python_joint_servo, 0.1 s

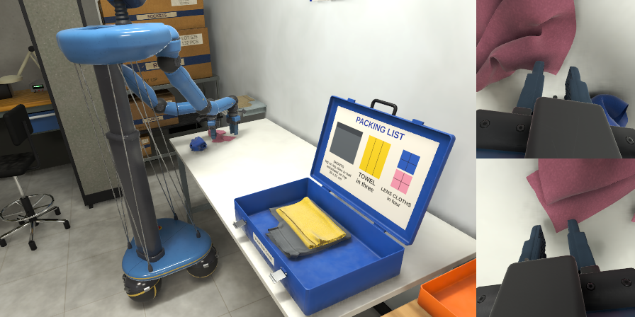R joints -3 31 56 2 -87 -163, 614 -182 43, 0 3 -100, 24 97 3, 31. L joints -37 28 61 -2 -88 -23, 501 -96 43, 3 2 -100, -87 -50 -4, 30. Torso joints 748. Base. Camera -1091 -1414 850, 73 52 -43, 55 -83 -7
right.servo_j([-0.049, 0.544, 0.972, 0.034, -1.511, -2.850])
right.gripper.move(0.031)
left.servo_j([-0.651, 0.489, 1.061, -0.032, -1.536, -0.398])
left.gripper.move(0.030)
torso.move(0.748)
base.move(0.000, 0.000, 0.000)

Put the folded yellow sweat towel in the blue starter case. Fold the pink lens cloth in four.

right.servo_j([-0.048, 0.554, 0.915, 0.035, -1.463, -2.852])
left.servo_j([-0.650, 0.493, 1.016, -0.032, -1.495, -0.389])
